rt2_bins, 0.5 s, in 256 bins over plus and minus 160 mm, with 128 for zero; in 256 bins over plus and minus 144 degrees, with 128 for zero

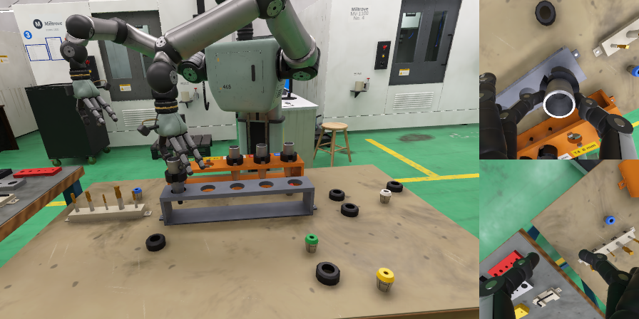R 479 -439 267, 0 1 -100, 12 99 1, 54, tips 0 -37 144, 23 102 129, 0 35 146, -23 101 131. L 554 -35 184, 1 0 -100, -23 -97 0, 32, tips 0 26 144, 23 -87 141, 0 -24 147, -23 -88 141. Base. Camera 1100 418 450, -85 -39 -36, -40 92 -5

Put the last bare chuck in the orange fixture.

0 128 128 128 128 128 128 145 128 128 128 128 128 128 128 128 128 128 128 128 84 124 197 128 128 126 220 128 128 128 128 130 129 128 128 128 128 126 126 128 128 128
